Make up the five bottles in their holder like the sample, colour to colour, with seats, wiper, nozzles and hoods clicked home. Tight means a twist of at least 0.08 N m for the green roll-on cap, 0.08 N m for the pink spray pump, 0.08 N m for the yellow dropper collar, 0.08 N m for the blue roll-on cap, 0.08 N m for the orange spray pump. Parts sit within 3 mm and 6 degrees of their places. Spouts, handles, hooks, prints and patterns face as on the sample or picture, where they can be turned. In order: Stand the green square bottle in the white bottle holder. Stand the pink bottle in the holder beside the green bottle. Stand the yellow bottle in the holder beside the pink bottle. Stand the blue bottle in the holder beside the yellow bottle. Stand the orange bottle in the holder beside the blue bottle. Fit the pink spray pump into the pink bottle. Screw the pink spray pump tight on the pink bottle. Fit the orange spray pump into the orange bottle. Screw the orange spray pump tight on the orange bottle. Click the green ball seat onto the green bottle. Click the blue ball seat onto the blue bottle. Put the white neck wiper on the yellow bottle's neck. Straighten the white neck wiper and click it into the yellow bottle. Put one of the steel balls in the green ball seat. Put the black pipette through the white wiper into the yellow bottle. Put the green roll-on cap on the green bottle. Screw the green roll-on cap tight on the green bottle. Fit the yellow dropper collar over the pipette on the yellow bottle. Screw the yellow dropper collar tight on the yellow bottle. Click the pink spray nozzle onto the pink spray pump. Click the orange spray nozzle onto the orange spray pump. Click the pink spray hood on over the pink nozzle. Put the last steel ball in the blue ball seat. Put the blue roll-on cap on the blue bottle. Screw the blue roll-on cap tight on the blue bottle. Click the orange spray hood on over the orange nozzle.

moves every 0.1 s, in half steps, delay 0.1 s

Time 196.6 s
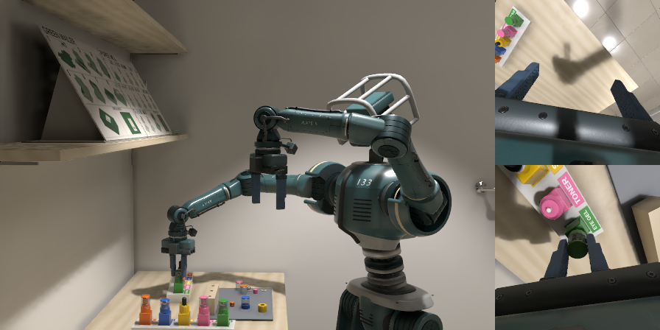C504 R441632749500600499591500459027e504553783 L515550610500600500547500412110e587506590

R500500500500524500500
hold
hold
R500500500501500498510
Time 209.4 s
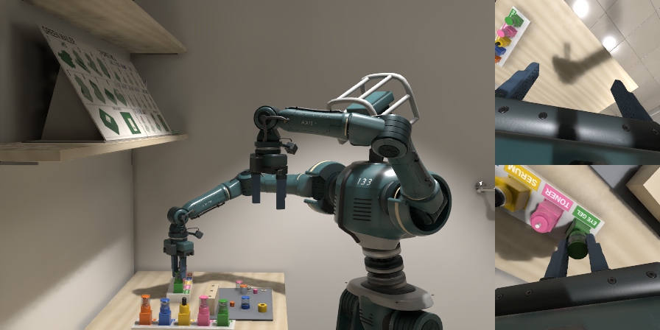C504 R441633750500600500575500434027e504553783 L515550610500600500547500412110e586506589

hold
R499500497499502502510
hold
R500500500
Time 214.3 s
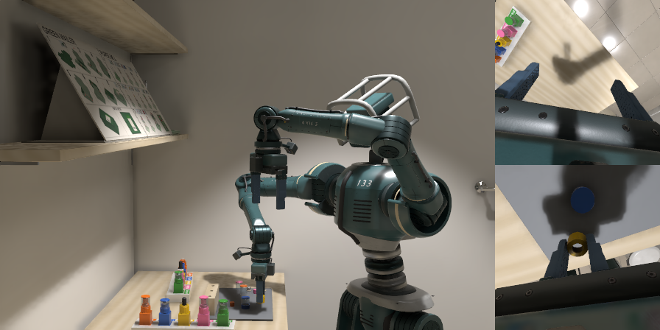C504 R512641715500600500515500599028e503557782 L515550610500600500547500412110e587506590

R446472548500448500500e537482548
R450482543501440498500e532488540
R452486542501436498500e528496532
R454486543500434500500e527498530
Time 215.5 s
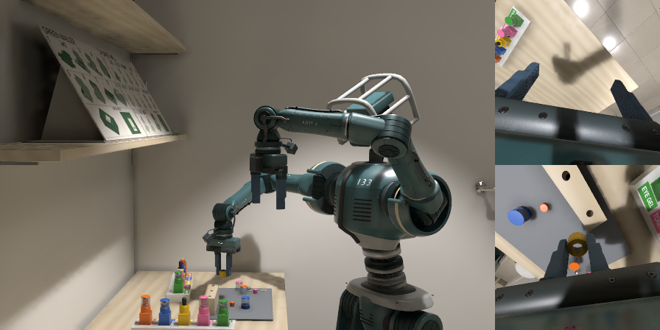C504 R480629743500600500406500535028e522553802 L515550610500600500547500412110e587506590

R455484541500436500500
R455484541501436498500
R455486539501436498500
R455486539500436500500
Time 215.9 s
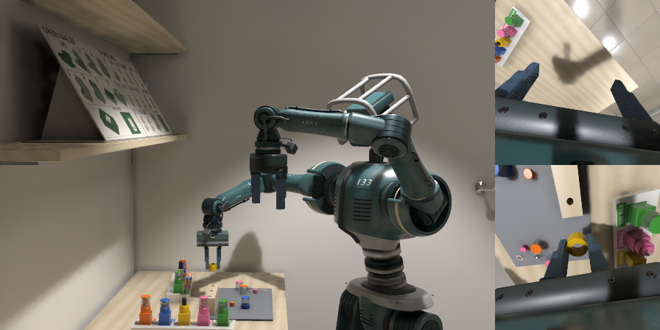C504 R470625751500600500401500488028e523553803 L515550610500600500547500412110e587506590

R455486541500436500500
R455486541500436500500
R453486540500434500500
R453484540500436500500
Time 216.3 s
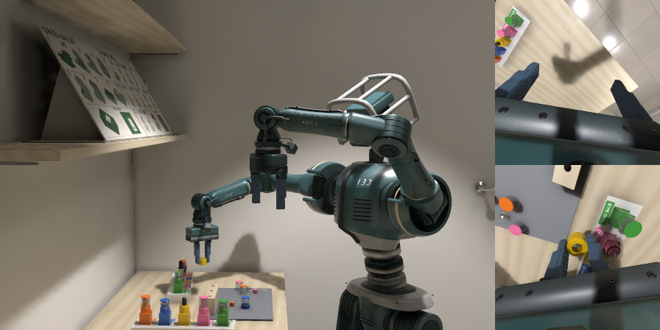C504 R460622760500600500418500443028e522553802 L515550610500600500547500412110e587506590

R455484541503436499500
R454484543502436501500e482488485 Le499500502
R450484543500436500500
R446484546500444500500
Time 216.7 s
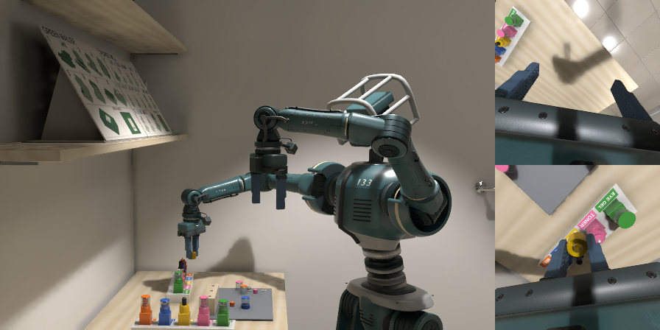C504 R450619769500600500454500411028e518552800 L515550610500600500547500412110e587506590

R448492547501458498500
R458506538500472500500
R477524521
R493528508
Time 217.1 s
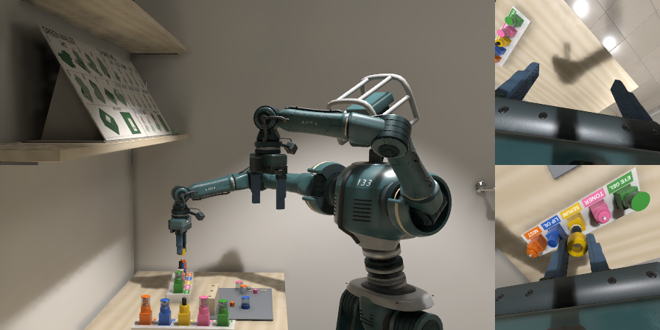C504 R440618778500600499480500402028e513550794 L515550610500600500547500412110e587506590

R499514502502500501500
R500502500
hold
hold
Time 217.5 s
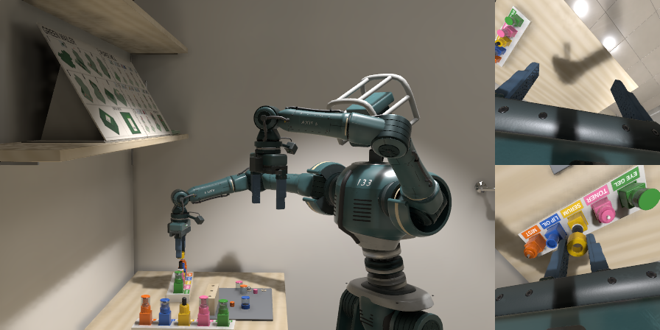C504 R439621778500600500480500402028e512551793 L515550610500600500547500412110e587506590

R500504500
R499508502
R499516502
R499522502
R500522500
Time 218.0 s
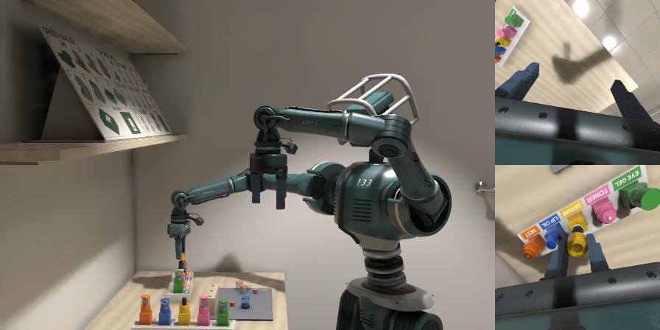C504 R439623778500600500480500402028e511552793 L515550610500600500547500412110e587506590

R500522500
R500522500
R500522500
R500518500
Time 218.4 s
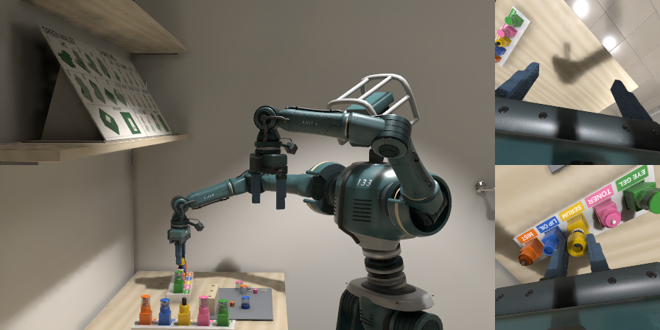C504 R439628778500600500480500402028e511553792 L515550610500600500547500412110e587506590

R498512499
R500510500
R500508500
R500508500
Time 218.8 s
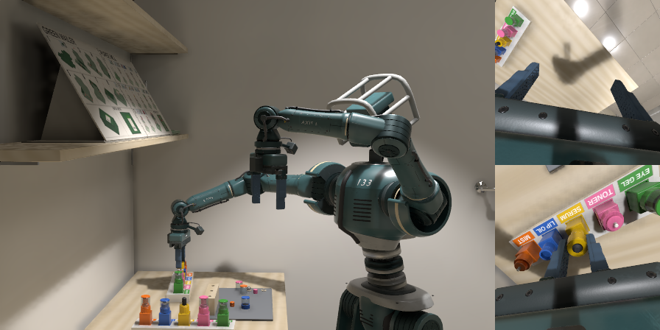C504 R439631778500600500480500402028e510554791 L515550610500600500547500412110e587506590

R500506500
R500506500
R500506500
hold
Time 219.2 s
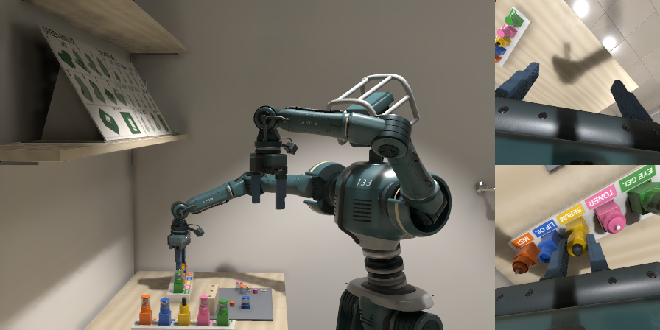C504 R439633778500600500479500402028e510554791 L515550610500600500547500412110e587506590

hold
hold
R500502500
R500504500500506500505
R500504500500542500500
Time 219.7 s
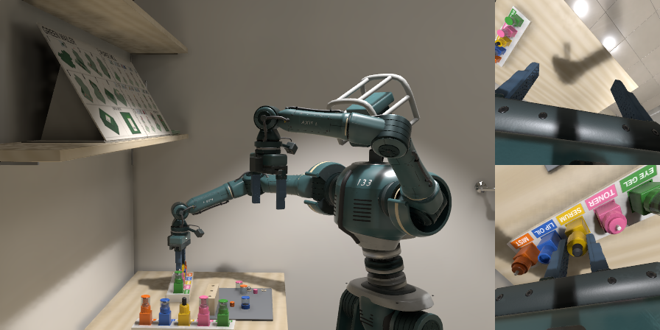C504 R439634778500600500479500402028e509554791 L515550610500600500547500412110e587506590

R500504500500584500500e497494497
R501504503501602503500
R501504503502604501500
R499504502502606501500
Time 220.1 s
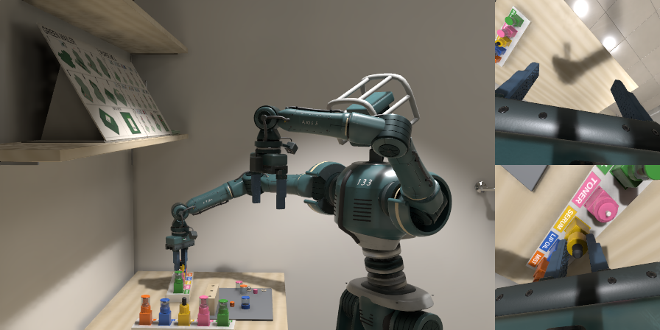C504 R439634778500600500434500425028e509554790 L515550610500600500547500412110e587506590

R500504500502606501500
R500504500501604503500e499494497 Le499500502
R499504502501606503500 Le498508499
R500504500500606500500
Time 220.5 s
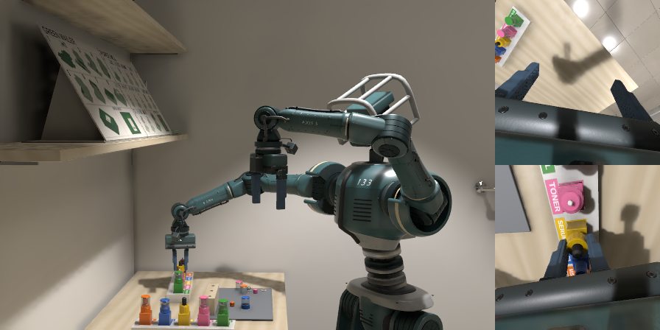C504 R439634778500600500400500494028e509553790 L515550610500600500547500412110e587506590

R500504500500606500500
R500504500501606503500
R500504500501604503500
R499504502501604503500
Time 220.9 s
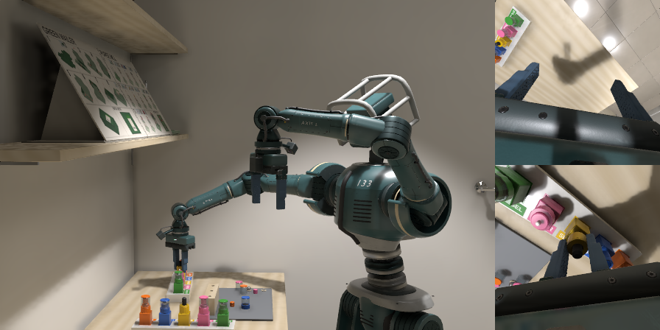C504 R439634778500600500426500567028e509553790 L515550610500600500547500412110e586507590

R499504502501606503500
R499504502501606503500
R500504500502604501500
R499504502502606501500
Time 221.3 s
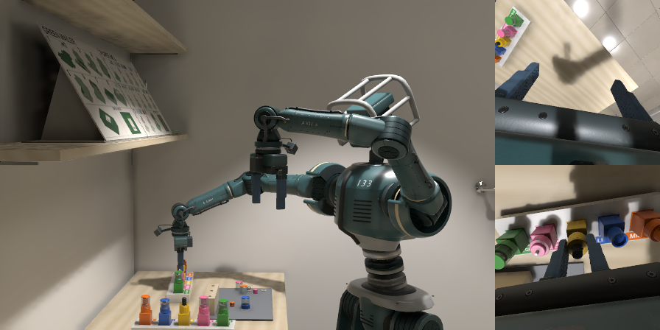C504 R439634778500600500496500600028e509554790 L515550610500600500547500412110e586507590

R499504502501606503500
R499504502501606503500
R499504502502606501500
R500504500502606501500
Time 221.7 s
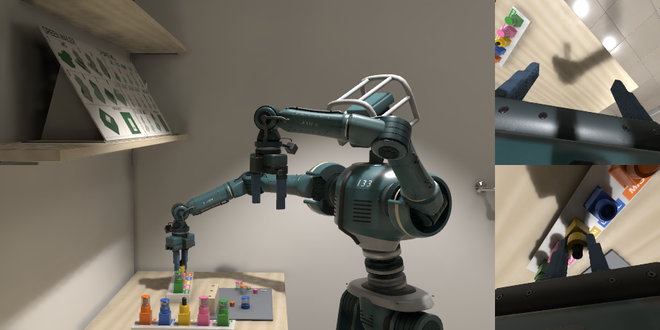C504 R439634778500600499568501573028e509554790 L515550610500600500547500412110e586507590

R500504500502606501500
R499502502502606501500
R499502502502606501500
R499502502501606503500
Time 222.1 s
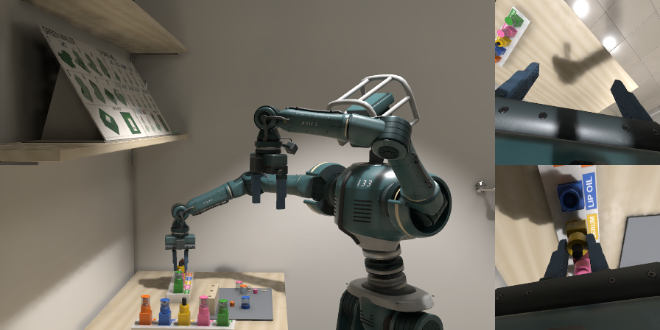C504 R439635778500600500600500503028e509554790 L515550610500600500547500412110e586507590

R500502500501606503500
R500500500499606502500e497492497 Le498500499
R498500499499598502500
R498500499502560501500
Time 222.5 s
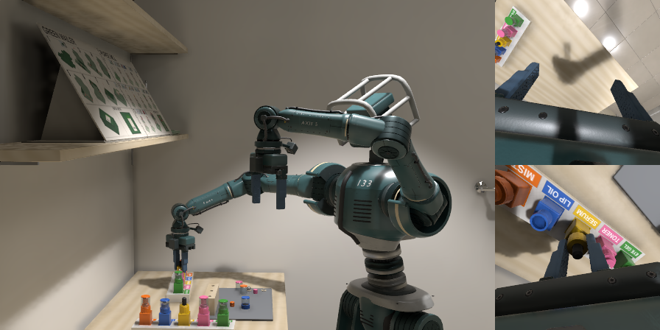C504 R439635778500600500572500430028e509553790 L515550610500600500547500412110e586507590

R500500500502522501500
hold
hold
R499500502500500500510
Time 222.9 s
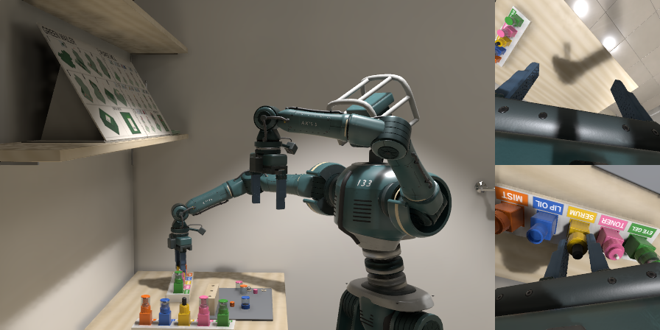C504 R439635778500600500550500414028e509553790 L515550610500600500547500412110e586507589

R499500502500500500508
hold
hold
R501500498500492500500
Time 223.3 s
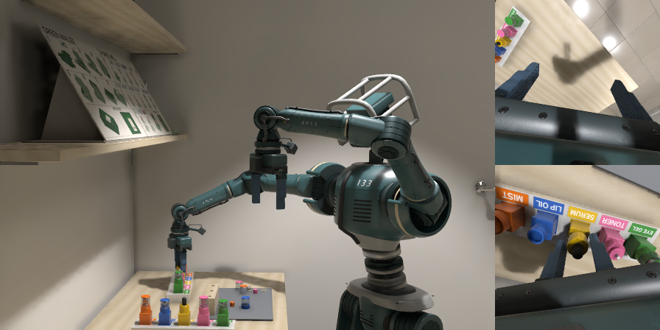C504 R439635778500600500550500414036e509553790 L515550610500600500547500412110e586507589

R501500498500454500500
R500500500498412499500
R499500502499394497500
R500500500501390498500
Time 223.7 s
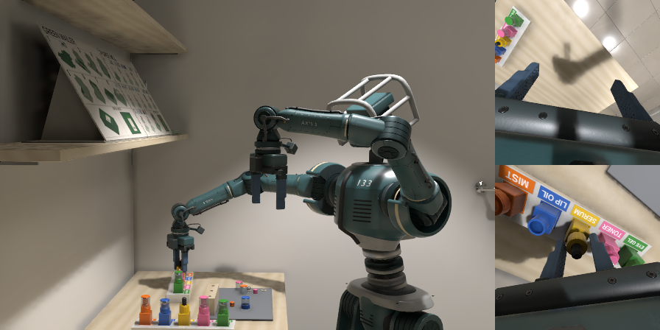C504 R439635778500600500576500435036e509553790 L515550610500600500547500412110e586507589

R501500498501390498500
R500500500499390497500
R498500499498390499500
R500500500500390500500e499498502
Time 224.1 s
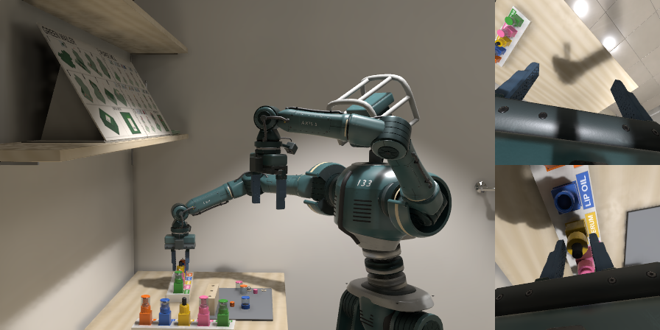C504 R439635778500600500599500512036e509554790 L515550610500600500547500412110e586507589

R500500500500390500500
R500500500499390497500
R500502500499388497500
R500500500501390498500
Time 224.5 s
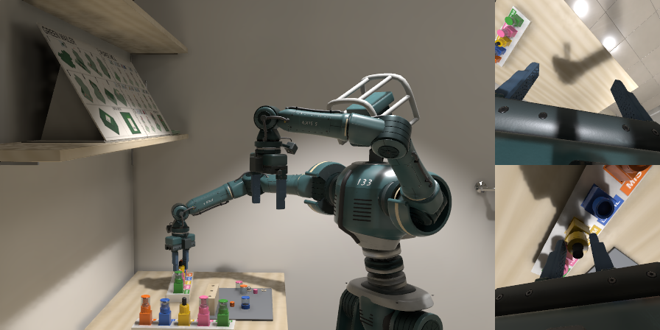C504 R439635778500600500559500581036e509554790 L515550610500600500547500412110e586506589

R500500500500392500500
R500500500498390499500
R500500500499390497500e498496499
R500500500501390498500
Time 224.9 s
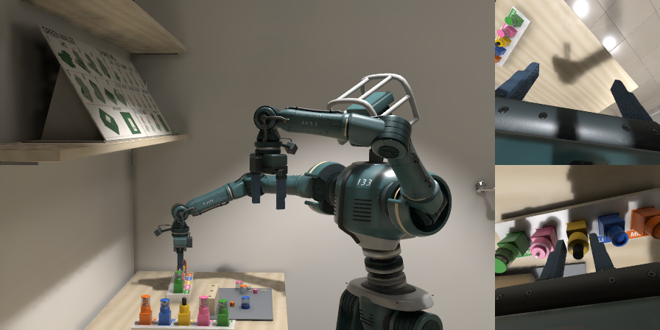C504 R439635778500600500480500598036e509555791 L515550610500600500547500412110e586506589

R498500499501388498500
R500500500499390497500
R500500500499390497500
R501500503498390499500
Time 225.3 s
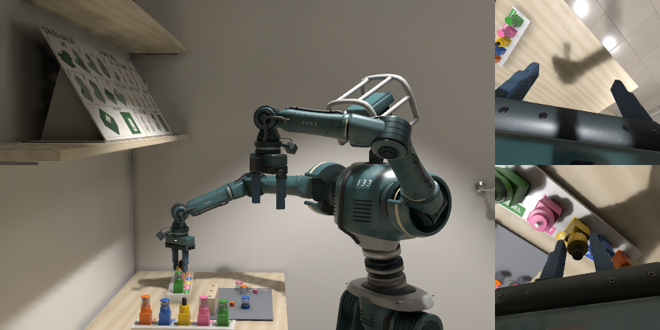C504 R439635778500600500414500551036e509555790 L515550610500600500547500412110e586507589

R502500501498390499500
R500500500501398498500
R500500500501436498500e497492497
hold
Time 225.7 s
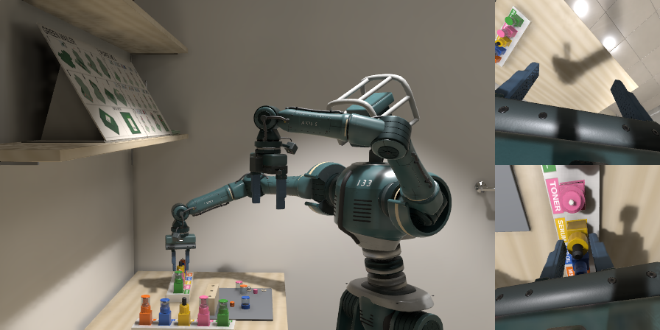C504 R439635778500600500403500474036e510556791 L515550610500600500547500412110e586507589

hold
R500502500500500500488
hold
R500500500
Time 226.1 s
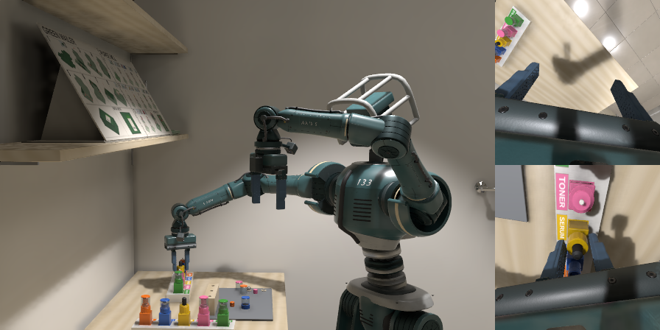C504 R439635778500600500407500464031e509555790 L515550610500600500547500412110e586506589

hold
R500500500500508500500
R500500500500546500496
R500500500501588503500
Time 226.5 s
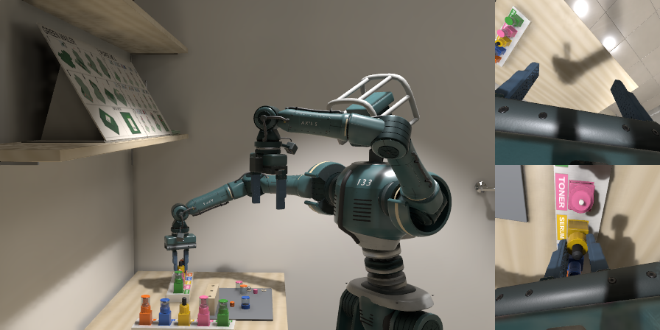C504 R439635778500600500406500466027e509555790 L515550610500600500547500412110e586506589

R500500500501606503500
R499500502501610503500
R499500502501610503500
R499500502501610503500
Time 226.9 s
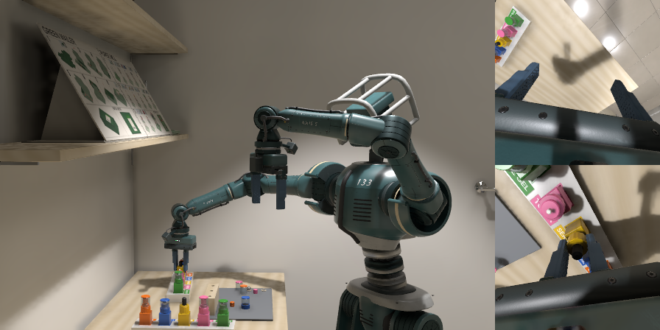C504 R439635778500600500407500538027e509555790 L515550610500600500547500412110e586506589

R499500502501612503500
R499500502501610503500e497494497 Le499500502
R499500502502610501500
R499500502502610501500
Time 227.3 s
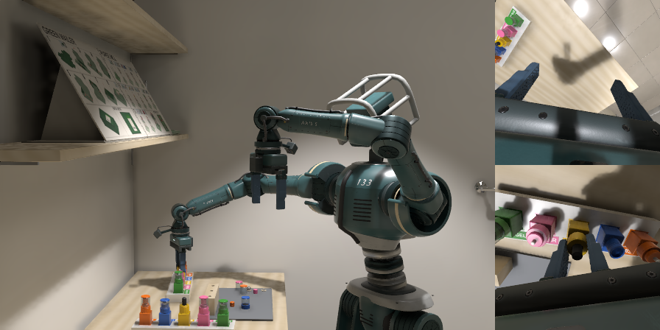C504 R439635778500600499465501594027e509555790 L515550610500600500547500412110e586506589

R499500502502612501500
R499500502501610503500
R500500500504610501500
R500502500504610501500e497494497
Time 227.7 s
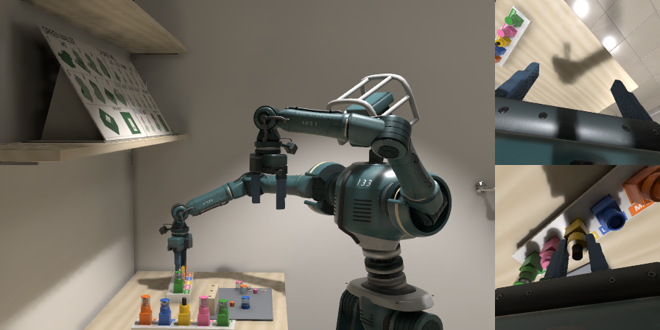C504 R439635778500600499545501589027e509555790 L515550610500600500547500412110e587506590

R500502500502610501500
R499500502501610503500
R501500503502610501500
R499500502502610501500
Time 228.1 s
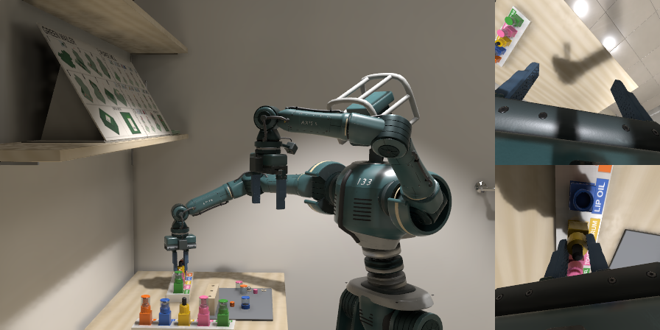C504 R439635778500600500596500527027e509554790 L515550610500600500547500412110e586506589

R500500500501612503500e497494497 Le499500502
R500500500501612503500
R500500500501610503500
R500500500500602500500
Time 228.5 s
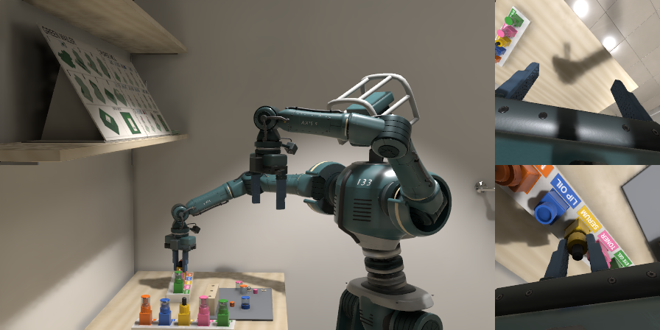C504 R439635778500600500585500447027e509553790 L515550610500600500547500412110e587506589

R499500502500564500500
R499500502500524500500
hold
hold
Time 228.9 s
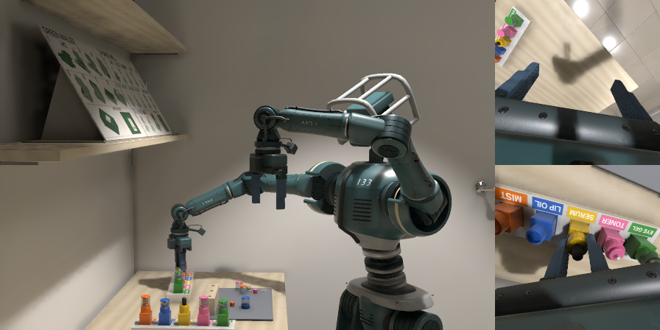C504 R439635778500600499550499413027e508554789 L515550610500600500547500412110e587506590

R500500500502500501510
R500500500502500501508
hold
hold
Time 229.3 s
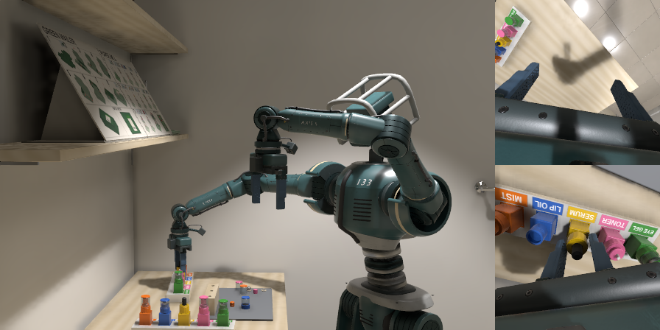C504 R439635778500600500549500413036e509554790 L515550610500600500547500412110e587506590

R500500500500476500500
R500500500500432500500
R502500501499400497500
R500500500499392497500
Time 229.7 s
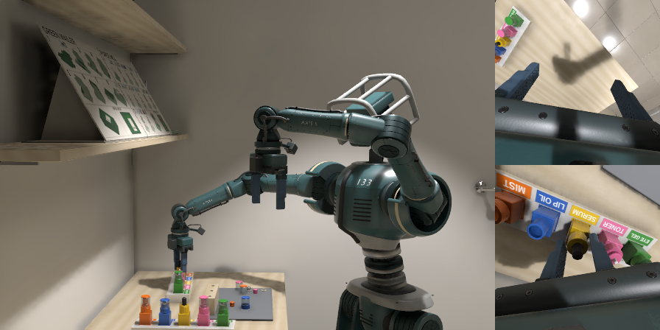C504 R439635778500600500568500427035e509554790 L515550610500600500547500412110e587506589

R498500499499390497500e498498499
R500500500500390500500
R501500498500390500500
R500500500501390498500
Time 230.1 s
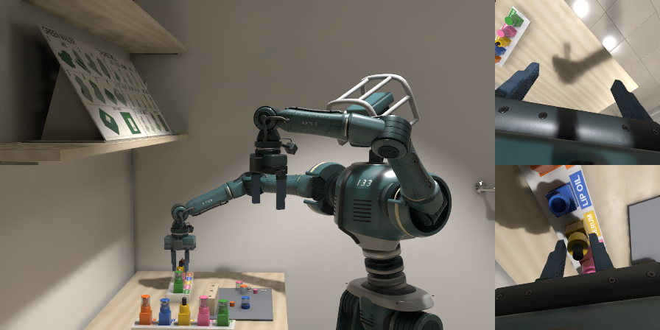C504 R439635778500600500600500500035e509554790 L515550610500600500547500412110e587506590

R500500500499390497500
R500500500499390497500
R500502500501390498500e498496499
R498500499500390500500
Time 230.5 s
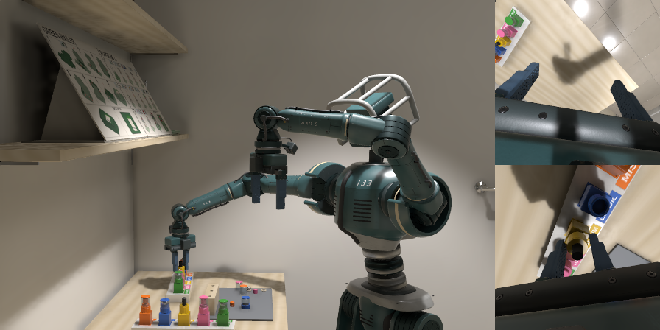C504 R439635778500600500568500574035e509555790 L515550610500600500547500412110e587506590

R498498499498390499500
R502500501499390497500
R502500501501390498500
R500500500501390498500
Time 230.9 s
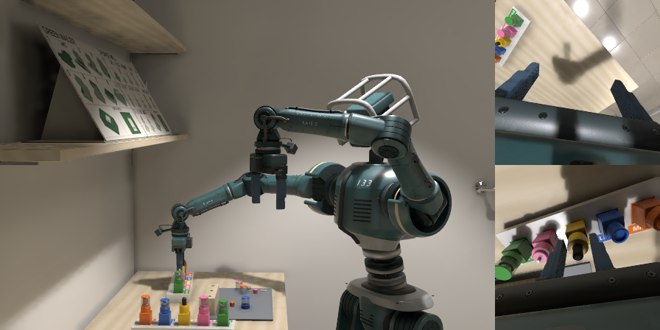C504 R439635778500600500492500600035e509555790 L515550610500600500547500412110e587506590

R500500500499390497500
R500500500499388497500
R500500500499390497500e500496500
R500500500498392499500
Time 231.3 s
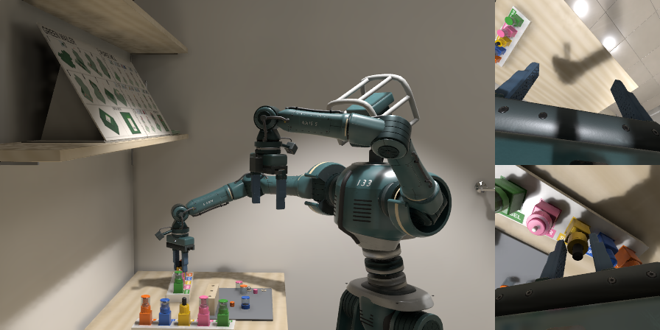C504 R439635778500600500421500561035e509556791 L515550610500600500547500412110e587506590

R498500499498390499500
R500500500501390498500
R500500500501414498500
R500500500500458500500
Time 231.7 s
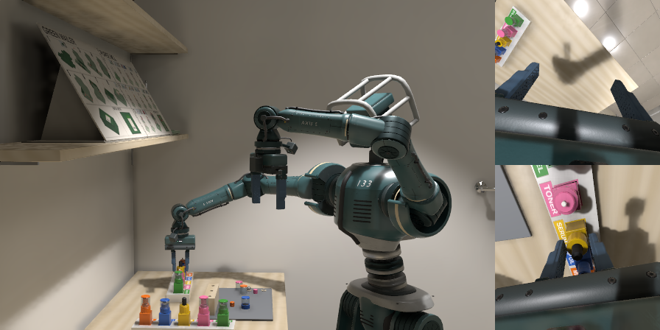C504 R439635778500600500401500484035e509556791 L515550610500600500547500412110e587507590

R500500500500490500500
hold
R500500500500500500488
hold
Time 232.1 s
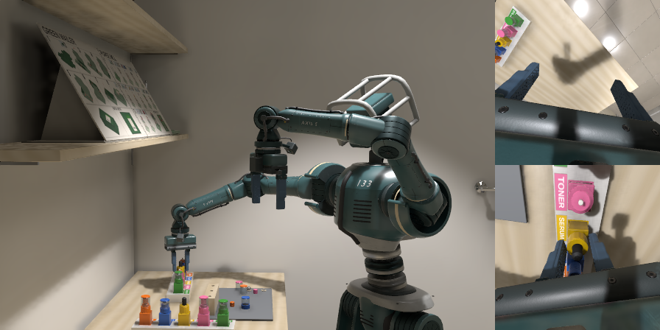C504 R439635778500600500406500466035e509556791 L515550610500600500547500412110e587507590

hold
hold
R500500500500526500500
R500500500500570500500
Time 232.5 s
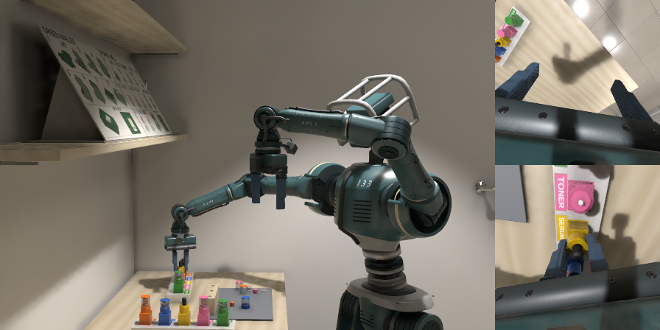C504 R439635778500600500406500466028e510556791 L515550610500600500547500412110e587507590

R500500500499600502500e498494499
R500500500501608503500
R500500500501610503500
R500502500501612503500
